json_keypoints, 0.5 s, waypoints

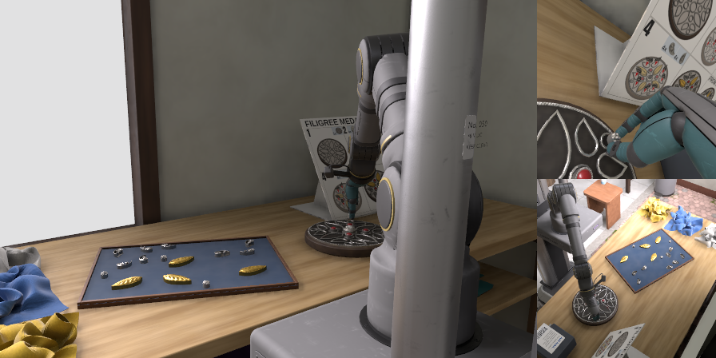R 524 -340 48, 2 -1 -100, 76 -65 2, 3, tips 13 27 105, 13 48 106, 5 37 59. Base. Camera -282 471 373, 80 -56 -21, -57 -82 0
{"arm": {"points": [522.2, -338.6, 168.3, 515.4, -332.7, 48.1, 533.0, -347.7, 48.6], "thumb": [13.0, 26.7, 104.6], "index": [13.3, 48.0, 105.9], "middle": [5.2, 36.7, 59.4]}, "base": [0.0, 0.0, 0.000]}

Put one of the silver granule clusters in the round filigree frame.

{"arm": {"points": [525.1, -339.3, 157.4, 519.3, -334.3, 37.2, 534.9, -347.4, 37.6], "thumb": [12.7, 30.2, 103.9], "index": [14.1, 43.7, 105.0], "middle": [5.2, 36.6, 60.0]}, "base": [0.2, -0.1, 0.000]}
